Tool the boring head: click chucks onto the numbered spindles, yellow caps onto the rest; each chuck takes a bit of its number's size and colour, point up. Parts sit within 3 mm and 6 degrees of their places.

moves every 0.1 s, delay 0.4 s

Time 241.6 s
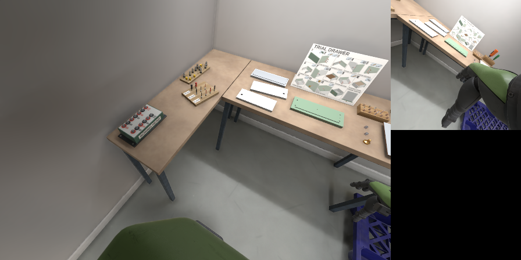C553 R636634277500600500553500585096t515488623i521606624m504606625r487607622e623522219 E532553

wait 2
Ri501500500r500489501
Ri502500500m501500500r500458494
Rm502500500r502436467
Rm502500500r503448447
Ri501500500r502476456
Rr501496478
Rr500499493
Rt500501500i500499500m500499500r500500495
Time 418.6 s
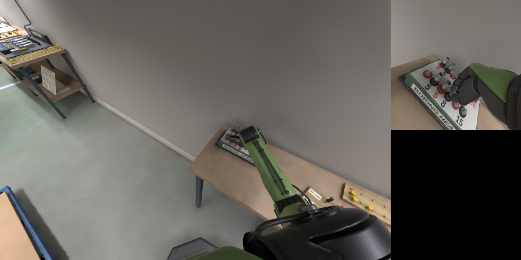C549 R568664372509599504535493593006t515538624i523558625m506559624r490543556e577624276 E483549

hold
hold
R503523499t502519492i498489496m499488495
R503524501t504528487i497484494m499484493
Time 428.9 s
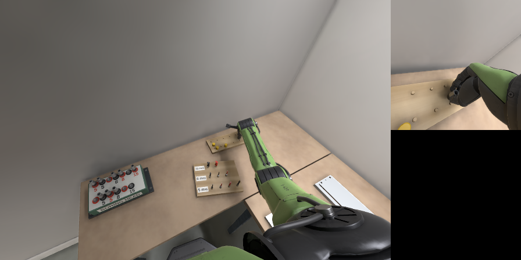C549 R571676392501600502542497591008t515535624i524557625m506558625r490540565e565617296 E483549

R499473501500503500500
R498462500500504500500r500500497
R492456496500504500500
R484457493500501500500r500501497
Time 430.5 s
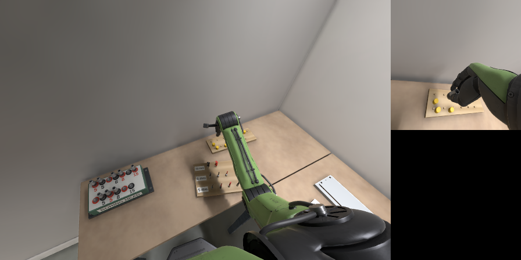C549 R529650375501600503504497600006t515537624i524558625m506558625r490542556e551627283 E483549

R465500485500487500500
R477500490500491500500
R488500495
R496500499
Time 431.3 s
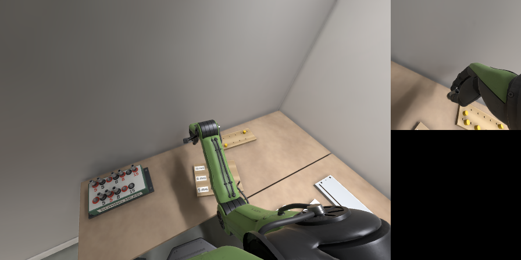C549 R503651364499600503471497596006t515537624i524558625m506558625r490542556e534631276 E483549

B495500519
B491500533
R499499499 B487499546
B484499556
R499499499 B482499564
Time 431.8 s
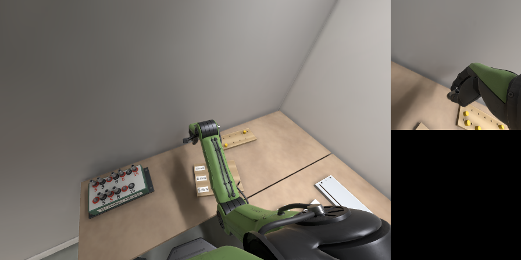C549 R503651364499600503471497596006t515537624i524558625m506558625r490542556e534631276 E483549

B481499570
B480499575
B479498575
B479499573
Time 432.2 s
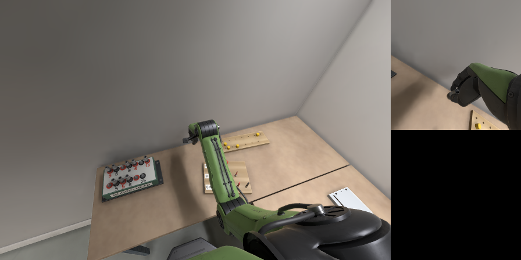C549 R503651364499600503471497596006t515537624i524558625m506558625r490542556e534631276 E483549

B481499568
B483499562
Rt501515495m500491495r500501500 B485499554
B489499542
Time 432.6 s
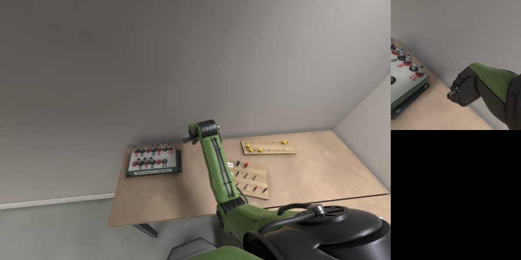C549 R503651364499600503471497596006t515537624i524558625m506558625r490542556e534631276 E483549

B492499529
R500500500 B496500516
R501500500
hold
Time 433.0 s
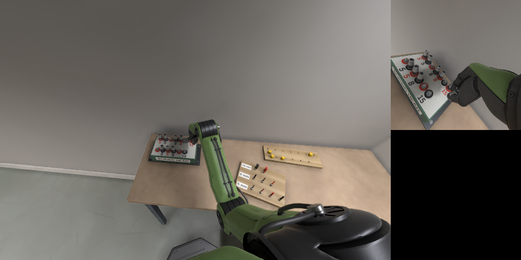C549 R503650364499600503471497596006t514537624i524557625m506558625r490543556e534631276 E483549

hold
hold
hold
R496504499501497499500
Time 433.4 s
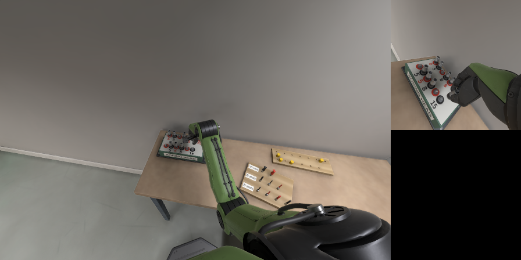C549 R503650364499600503471497596006t514537624i524557625m506558625r490543556e534631276 E483549

R492509499502495499500
R492517499502494498500
R495522499502495498500
R498520499502497499500
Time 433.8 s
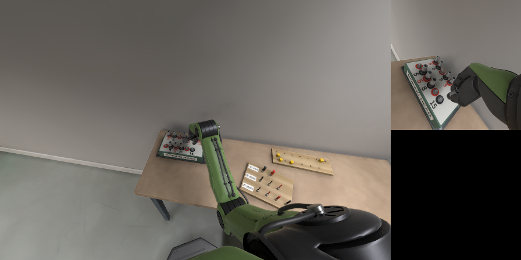C549 R502651364500600503469497595006t514537624i524557625m506558625r490543556e533631276 E483549

R499515499
R500512500
R500510500t503515495i499493498m500490495
hold
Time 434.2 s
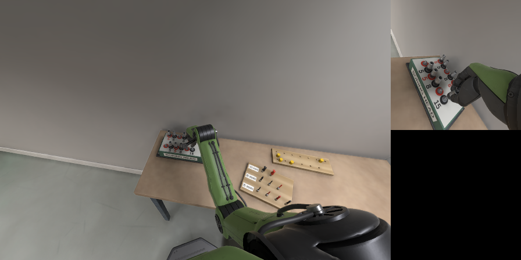C549 R500659364502600506463495593006t514537624i524557625m506558625r490543556e533632272 E483549

hold
hold
R500504499
R500508498
